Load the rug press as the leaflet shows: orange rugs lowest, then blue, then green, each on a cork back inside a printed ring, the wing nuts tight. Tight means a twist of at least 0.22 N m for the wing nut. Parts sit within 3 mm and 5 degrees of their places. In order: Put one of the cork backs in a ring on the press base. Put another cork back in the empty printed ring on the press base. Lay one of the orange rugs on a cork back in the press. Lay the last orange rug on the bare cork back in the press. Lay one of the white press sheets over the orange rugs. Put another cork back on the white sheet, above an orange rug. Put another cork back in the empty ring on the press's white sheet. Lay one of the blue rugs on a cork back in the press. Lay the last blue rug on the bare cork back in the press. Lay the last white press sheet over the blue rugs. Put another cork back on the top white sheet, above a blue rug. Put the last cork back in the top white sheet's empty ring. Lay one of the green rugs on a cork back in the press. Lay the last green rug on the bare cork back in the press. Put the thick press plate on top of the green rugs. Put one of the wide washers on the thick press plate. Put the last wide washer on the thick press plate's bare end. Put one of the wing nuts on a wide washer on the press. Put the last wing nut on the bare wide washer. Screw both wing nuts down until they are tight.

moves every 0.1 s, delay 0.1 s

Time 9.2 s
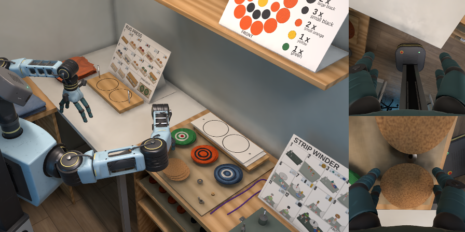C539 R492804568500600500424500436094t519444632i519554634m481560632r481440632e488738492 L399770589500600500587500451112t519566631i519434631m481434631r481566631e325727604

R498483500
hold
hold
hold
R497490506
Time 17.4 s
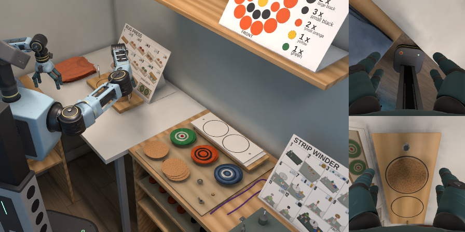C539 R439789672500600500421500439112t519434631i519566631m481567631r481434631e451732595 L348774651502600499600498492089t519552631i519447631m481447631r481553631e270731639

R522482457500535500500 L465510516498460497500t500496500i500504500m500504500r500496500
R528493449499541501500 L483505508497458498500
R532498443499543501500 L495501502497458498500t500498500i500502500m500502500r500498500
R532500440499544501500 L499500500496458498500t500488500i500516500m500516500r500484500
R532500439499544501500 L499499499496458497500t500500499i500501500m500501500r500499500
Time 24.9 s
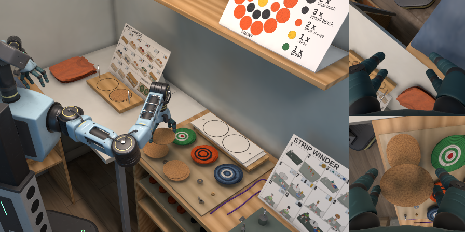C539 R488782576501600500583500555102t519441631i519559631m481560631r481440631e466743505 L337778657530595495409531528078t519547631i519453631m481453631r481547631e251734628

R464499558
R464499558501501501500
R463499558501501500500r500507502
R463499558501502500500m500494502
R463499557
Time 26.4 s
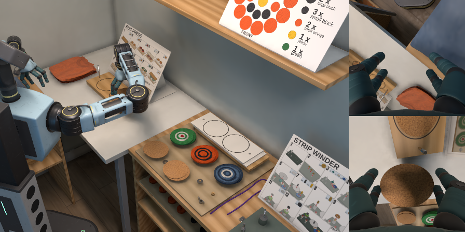C539 R443781652499600499587502550102t519441631i519559631m481560631r481440631e465741580 L337778657530595495409531528078t519547631i519453631m481453631r481547631e251734628

R464499557501502499500e453492552
R464499558
R466499556
R470499548502501499500m500491501
R477499537
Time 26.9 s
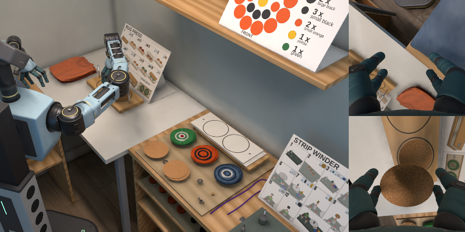C539 R429781676499600498588502548102t519441631i519559631m481560631r481440631e441737602 L336778657530595495409531528078t519547631i519453631m481453631r481547631e251734628

R486499521
R494499509m500491502r500509503
hold
hold
R501500499501500500500r500510502
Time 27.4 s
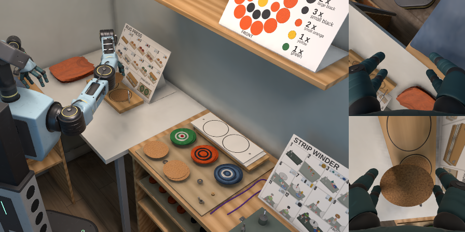C539 R425781682500600499588501548102t519441631i519559631m481559631r481440631e431736607 L336778657530595494409531528078t519547631i519453631m481453631r481547631e251734628

hold
hold
hold
Rm500490502 B501500501
B508497511
B520491528
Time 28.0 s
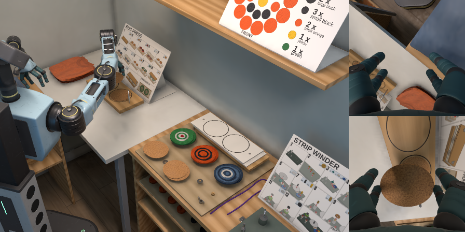C539 R425781683500600500588500548102t519441631i519559631m481560631r481441631e431736607 L336777657530595495409531528078t519547631i519453631m481453631r481547631e251734628

B531487544
Rm500490503 B537485551
B534486547
Rm500489503r500510501 B524490533
B510496515
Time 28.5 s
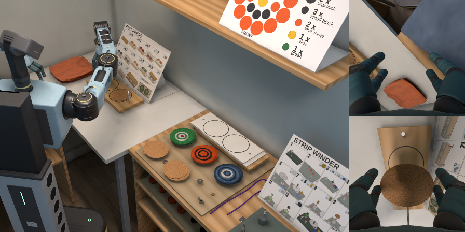C539 R412782710500600499579501562102t519441631i519559631m481560631r481441631e430736635 L329778670531595499406531512078t519547631i519453631m481453631r481547631e249734626

hold
Rm500489502
hold
hold
hold
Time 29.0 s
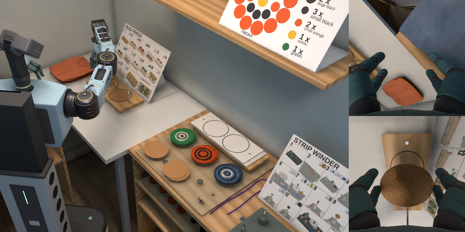C539 R411781709500600500578500562102t519441631i519559631m481559631r481440630e430736635 L328777668531595500406531512078t519547631i519453631m481453631r481547631e248734625

Rr500511503
hold
hold
hold
hold
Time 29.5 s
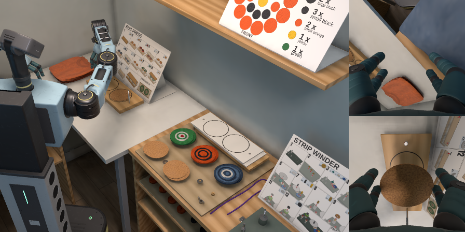C539 R411781709500600500578500562102t519441631i519559631m481559631r481440631e430736635 L328778669531595500406531512078t519547631i519453631m481453631r481547631e248734625

Rr500512503
hold
R501501498m500489501
R501511497r500512502
R501523497
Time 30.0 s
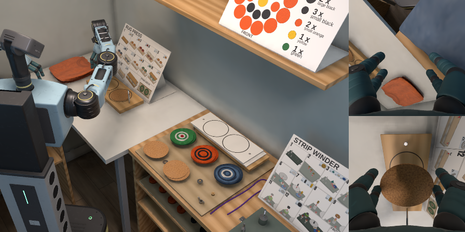C539 R411781709500600500578500562102t519441631i519559631m481559631r481440631e430736635 L328778669531595500406531512078t519547631i519453631m481453631r481547631e248734625

R501538497
R502546497r500512502
R502543497
R501534497501500500500m500488503
R501519497
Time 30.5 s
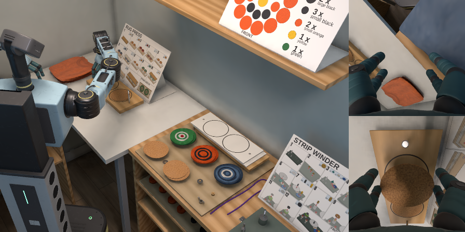C539 R411799708500600499578500562102t519441631i519559631m481560630r481441631e434746635 L328778669531595500406531512078t519547631i519453631m481453631r481547631e248734625

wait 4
Rm500487503
R501500498
hold
hold
R501499498
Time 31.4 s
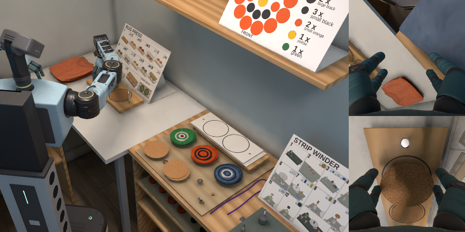C539 R412801708500600500578500562102t519441631i519559631m481560631r481441631e435747635 L328778669531595500406531512078t519547631i519453631m481453631r481547631e248734625

hold
R501499498
hold
R501504498
R500510498m500487503
R500515498
R500515498t500498500i500502500m500488503r500510502
R500511498t500493500i500507500m500494504r500504503
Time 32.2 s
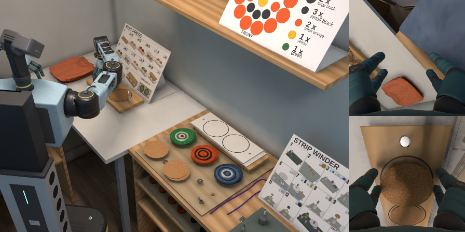C539 R412804708500600500578500562102t519441631i519559631m481560631r481441631e435748634 L328778669531595500406531512078t519547631i519453631m481453631r481547631e248734625

R500506498m500496504r500503503
Rm500497503r500502503
R501500499m500498502r500501502
R501499499m500499501r500500502
R501497499m500501500r500500501
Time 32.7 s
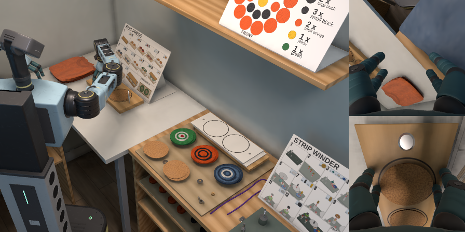C539 R412807708500600500578500562112t519434631i519566631m481560634r481439633e435750634 L328778669531595500406531512078t519547631i519453631m481453631r481547631e248734625

R501496499m500502499r500499500
Rm500503499
R500498498m500504498r500497498
Rm500504498r500497498
Rr500497498
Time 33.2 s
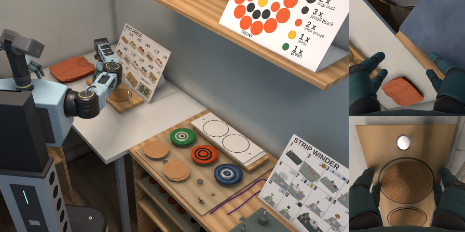C539 R412806708500600500578500562112t519434631i519566631m481563633r481437633e435749634 L328778669531595500406531512078t519547631i519453631m481453631r481547631e248734625

Rm500502499
R501492498
R501480498
R501461498e498480501 Le501500501
R501444498t500501500i500499500m500500499r500501500e496472502
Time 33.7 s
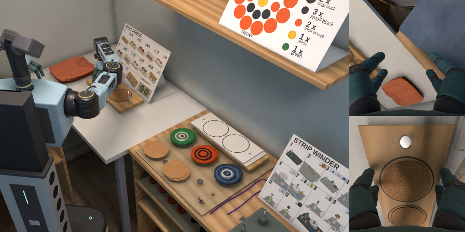C539 R412802708500600500578500562112t519434631i519566631m481565632r481434631e435747634 L328778669531595500406531512078t519547631i519453631m481453631r481547631e248734625

R502443497500493500500i500498501m500499500e496471501
R502456496499481500500t500501500
R503474496499470500500r500501500
R503486496499463500500i500499500m500499500
R503493495500460500500i500499500
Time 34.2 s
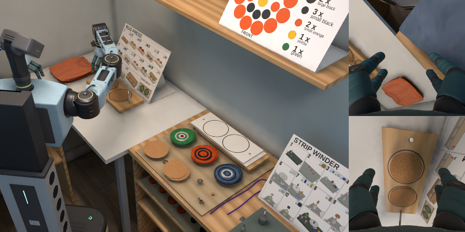C539 R412784707500600500562500579112t519435631i519564632m481565631r481436631e435738634 L328778669531595500406531512078t519547631i519453631m481453631r481547631e248734625

R503497494500460500500m500499500
R503499494500460500500t500501500r500501500
R503501495500460500500
R503504496500459500500m500499500
R503506496500459500500t500501500m500500499
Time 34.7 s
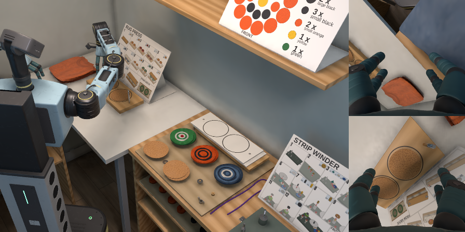C539 R413783706500600500505500600111t519436631i519563632m481563632r481437632e438739634 L328778669531595500406531512078t519547631i519453631m481453631r481547631e248734625

R503519496500467500500m500499500r500501500e506507498
R503538496499479500500e505516499
R502548496499490500500r500499500e504521498
R501545497m500498500r500501500e501521499
R501531498e500515499
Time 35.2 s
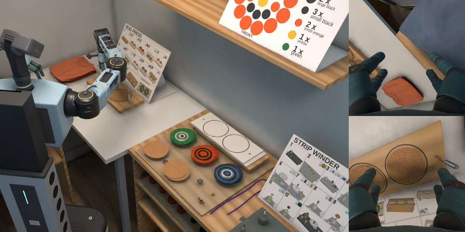C539 R414796705500600499468501595110t519437631i519563632m481562631r481437632e441745633 L328778669531595500406531512078t519547631i519453631m481453631r481547631e248734625

R501516498m500499500r500501500e499507500
hold
hold
Rm500499500r500501500
hold
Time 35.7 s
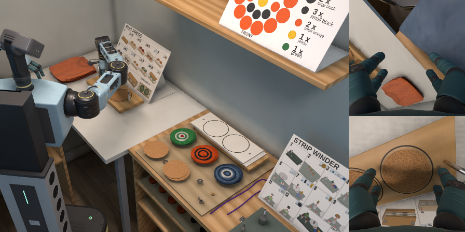C539 R414802705500600500468500595110t519437631i519563632m481561631r481439632e441747633 L328778669531595500406531512078t519547631i519453631m481453631r481547631e248734625

R500500499500498501500
R500501499500494501500
R500502498501490500500
R501503498501485500500t500501500
R501503498500482500500
R500503498500481500500
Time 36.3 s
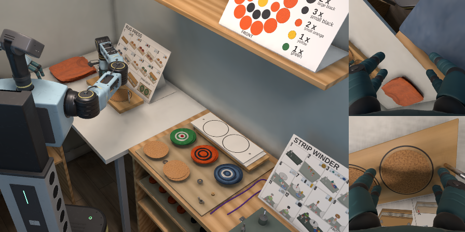C539 R414803705500600500456500590110t519437632i519563632m481560631r481440632e442747632 L328778669531595500406531512078t519547631i519453631m481453631r481547631e248734625

R500503498500482500500t500499500m500502500r500499500
R500503498500484500500t500500499i500499499r500498499
R501506498500488500500
R500510498
R500511498
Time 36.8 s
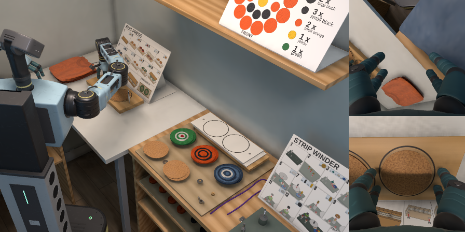C539 R414804704500600500437500577108t519438631i519563631m481562631r481438631e442748632 L328778669531595500406531512078t519547631i519453631m481453631r481547631e248734625

hold
R499502500
R497499503
R497499503
R498499502
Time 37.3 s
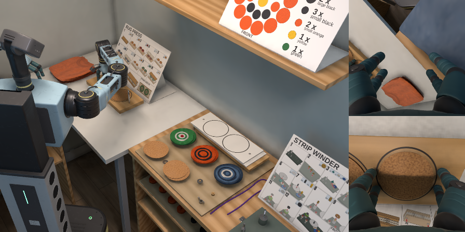C539 R414807705500600500435500576108t519438631i519562631m481562631r481438631e440749633 L328778669531595500406531512078t519547631i519453631m481453631r481547631e248734625

R500498499t500496500i500504500m500504499r500496500
R502496497
R503496496
Rm500502500
hold
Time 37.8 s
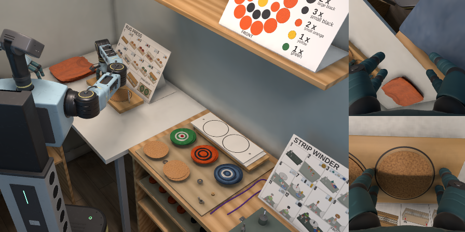C539 R414806705500600500435500576112t519434631i519566631m481565631r481434631e441749633 L328778669531595500406531512078t519547631i519453631m481453631r481547631e248734625

hold
R500486499
R501471498
R504450494e507477499
R510439488e514472494
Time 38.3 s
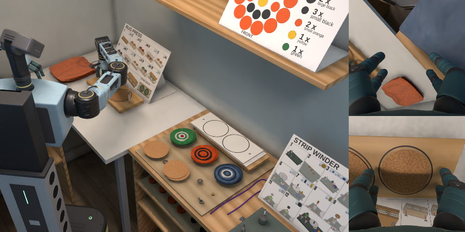C539 R414798705500600500435500576112t519434631i519566631m481566631r481434631e442746633 L328778669531595500406531512078t519547631i519453631m481453631r481547631e248734625

R525446472
R540462455
R551480442
R556491437
R557498435
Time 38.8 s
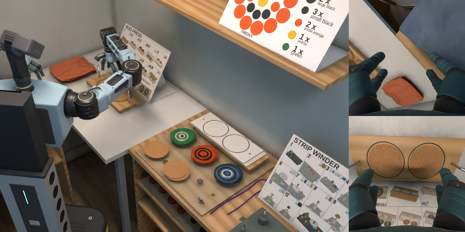C539 R430782687500600502435499576112t519434631i519566631m481566631r481434631e464741619 L328778669531595500406531512078t519547631i519453631m481453631r481547631e249734625

R557500435e551502438
R557501435
R557500435
R556501434
R556500434
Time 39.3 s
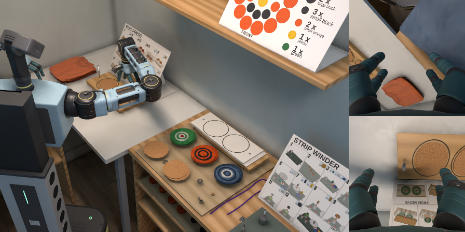C539 R455783659500600502435499576112t519434631i519566631m481566631r481434631e484742589 L328778669531595500406531512078t519547631i519453631m481453631r481547631e249734625

R556501435498501500500
R556500435
R557500435
R557500435
R556500435
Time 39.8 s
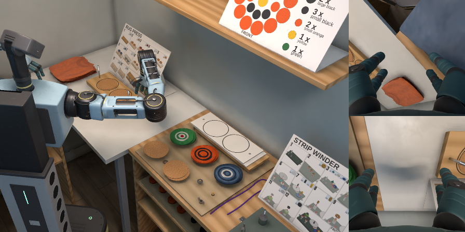C539 R479783632500600501436499576112t519434631i519566631m481566631r481434631e486742556 L328778669531595500406531512078t519547631i519453631m481453631r481547631e249734625

R556500435499500500500e484502441
R556500435e481503448
R556500435e480504455
R556500435
R556500434
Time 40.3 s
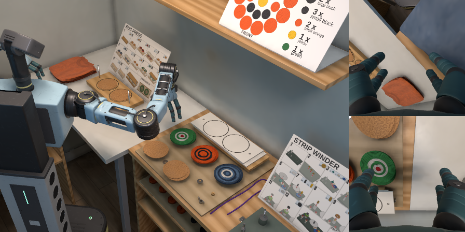C539 R503783605499600501435498576112t519434631i519566631m481566631r481434631e478743534 L328778669531595500406531512078t519547631i519453631m481453631r481547631e249734626

R556500434
R556500434
R556501435499501499500e493501489
R555504436
R549517443
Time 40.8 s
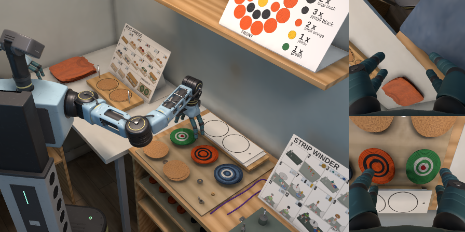C539 R525783580498600501436498577112t519434631i519566631m481566631r481434631e473742527 L328777669531595500406531512078t519547631i519453631m481453631r481547631e249734626

R540532452
R525539468
R513537483
R504525493
hold
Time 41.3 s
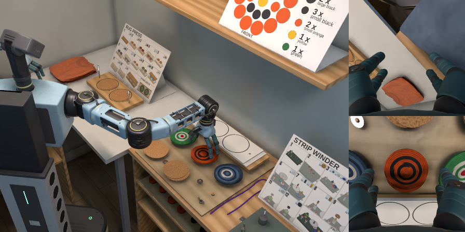C539 R539798564499600500436499577112t519434631i519566631m481566631r481434631e473745526 L328777669531595500406531512078t519547631i519453631m481453631r481547631e249734626

hold
hold
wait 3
R498499500
hold
hold
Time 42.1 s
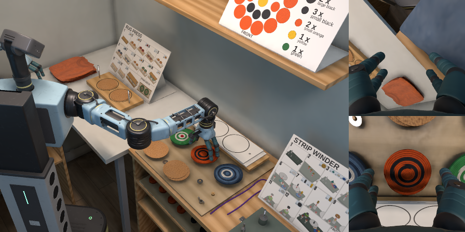C539 R539798564499600500436500577112t519434631i519566631m481566631r481434631e473745526 L328778669531595500406531512078t519547631i519453631m481453631r481547631e249734626

R498499499
hold
hold
R498507499500503500500
R497516499500505499500
R497522499
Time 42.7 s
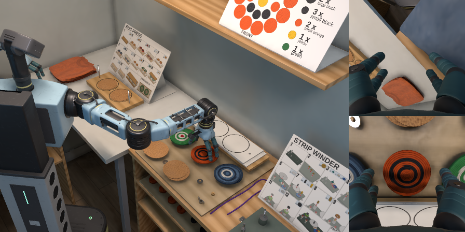C539 R538801564500600500438500579112t519434631i519566631m481566631r481434631e472745526 L328778669531595500406531512078t519547631i519453631m481453631r481547631e249734626

R498522499
R498515499
hold
R499501499
Rt500506500i500495500m500495500r500506500
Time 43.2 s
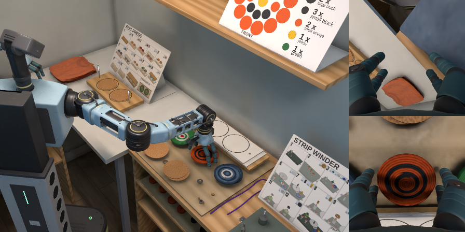C539 R538807564500600500440500580112t519434631i519566631m481566631r481434631e472746525 L328778669531595500406531512078t519547631i519453631m481453631r481547631e249734626

hold
Rt500506500i500495500m500495500
Rt500505500i500495500m500495500r500505500
Ri500495500m500500501r500501500
Rt500502501i500498501m500497501r500504501
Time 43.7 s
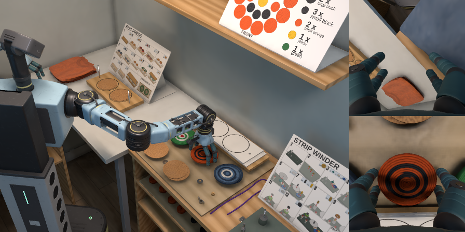C539 R538807564500600500440500580101t519442631i519559631m481562631r481439630e472746525 L328778669531595500406531512078t519547631i519453631m481453631r481547631e249734626

Rt500505502i500493502m500490503r500510503
Rt500507502i500490503m500486503r500513503
hold
R498499499
R498498498
R498490499
R499482499
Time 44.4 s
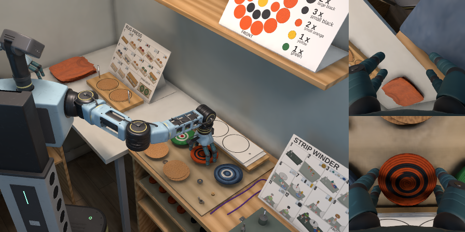C539 R538807564500600500440500580098t519444632i519558632m481561631r481440631e472746525 L328778669531595500406531512078t519547631i519453631m481453631r481547631e249734626

R499476500
R500476500
R500483500e502500502
hold
R499497499
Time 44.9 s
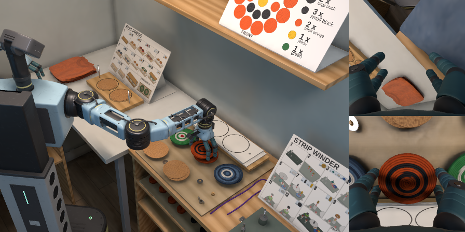C539 R538799564500600500440500580098t519444632i519558632m481561631r481440631e472745525 L328778669531595500406531512078t519547631i519453631m481453631r481547631e249734626

hold
hold
R498486500
R497472502
R489459511
